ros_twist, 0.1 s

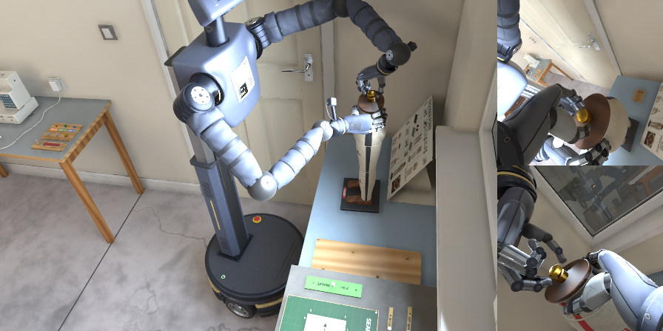R 511 190 480, 4 98 -20, 100 -5 0, 85, tips 15 -5 124, 21 94 126, 4 95 125, -12 100 122, -28 105 101. L 508 211 538, 1 0 -100, 92 -39 1, 36, tips 15 -21 124, 24 -72 125, 6 -72 125, -10 -40 65, -21 -39 59. Base. Camera 831 -1106 1477, -42 61 -68, 88 44 -15

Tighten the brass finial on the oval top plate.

right_twist: {linear: {x: 0.000, y: 0.000, z: 0.000}, angular: {x: 0.00, y: 0.00, z: 0.00}}
right_gripper: {position: 0.070}
right_thumb: {thumb_x: 0.000, thumb_y: 0.000, thumb_z: 0.000}
right_index: {index_x: 0.000, index_y: 0.000, index_z: 0.000}
right_middle: {middle_x: 0.000, middle_y: 0.000, middle_z: 0.000}
right_ring: {ring_x: 0.000, ring_y: 0.000, ring_z: 0.000}
right_little: {little_x: 0.000, little_y: 0.000, little_z: 0.000}
left_twist: {linear: {x: 0.000, y: 0.000, z: 0.000}, angular: {x: 0.01, y: 0.00, z: 1.06}}
left_gripper: {position: 0.033}
left_thumb: {thumb_x: -0.002, thumb_y: 0.031, thumb_z: 0.000}
left_index: {index_x: 0.000, index_y: -0.010, index_z: 0.000}
left_middle: {middle_x: 0.000, middle_y: 0.000, middle_z: 0.000}
left_ring: {ring_x: 0.000, ring_y: 0.000, ring_z: 0.000}
left_little: {little_x: 0.000, little_y: 0.000, little_z: 0.000}
cmd_vel: {linear: {x: 0.000, y: 0.000}, angular: {z: 0.00}}
